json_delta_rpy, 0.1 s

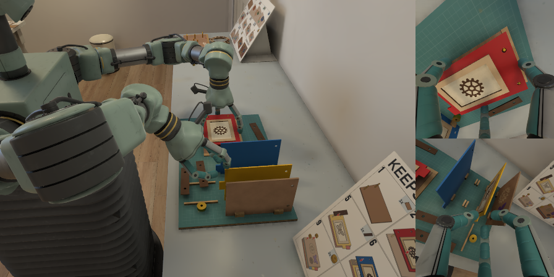R 491 -153 141, 67 1 -74, 1 -100 0, 27, tips 0 -21 146, 18 11 147, -19 11 146. L 524 145 48, 1 1 -100, 0 100 1, 130, tips 0 73 148, 64 -36 147, -63 -37 147. Base. Camera 442 -667 626, 4 79 -62, 100 -7 -2

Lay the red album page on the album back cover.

{"left": {"position": {"x": 0.0, "y": -0.4, "z": -2.5}, "grip": 0.81, "index": {"index_x": -1.0, "index_y": 0.0, "index_z": 0.6}}}
